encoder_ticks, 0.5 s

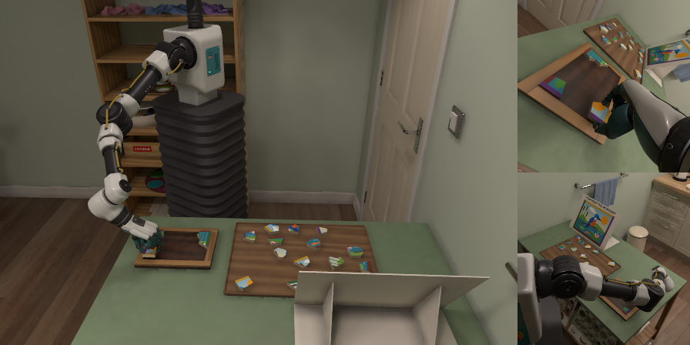R joints -8 63 53 115 -61 -91, 265 -616 47, 2 1 -100, 80 60 3, 23, tips 15 20 124, 15 73 125, 7 44 66, -10 41 59, -22 41 54. Torso joints 446. Base. Camera 1147 -1275 898, -49 73 -48, 83 56 -1
1954,2766,2650,3359,1350,1007,23,15,20,124,15,73,125,7,44,66,-10,41,59,-22,41,54,446,0,0,2048

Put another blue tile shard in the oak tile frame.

1997,2739,2606,3322,1325,985,9,15,26,123,16,67,125,7,44,67,-10,41,59,-21,41,54,446,0,0,2048
